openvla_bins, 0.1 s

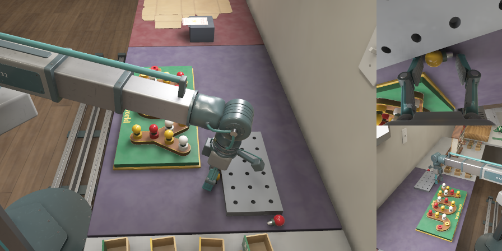R 62 139 842, -20 67 72, -31 65 -69, 55. Base. Camera 1457, 0 -73 -69

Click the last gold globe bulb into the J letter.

128 128 128 128 128 128 39 128 128 128
